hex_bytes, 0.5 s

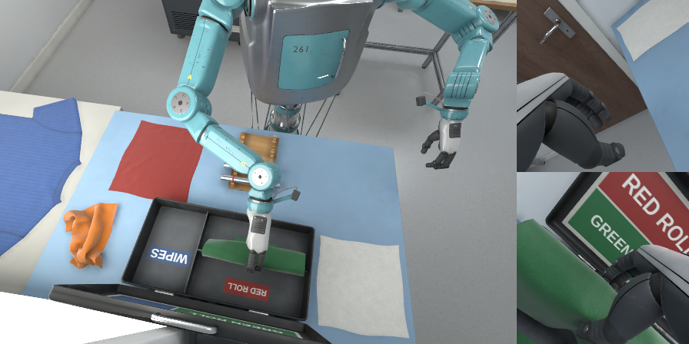R 21 723 130, -5 95 -29, -17 -30 -94, 52, tips 16 14 124, 22 80 125, 4 81 125. L 554 691 423, 0 100 0, -11 0 99, 34, tips 15 -23 124, 21 -71 126, 4 -71 125. Base. Camera 1683, 3 89 46, 100 -3 0

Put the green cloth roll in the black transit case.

7DB7B48FD7F98058099BF800800800800800800800800800800800800800800800A67800800800800800800800800800800800800
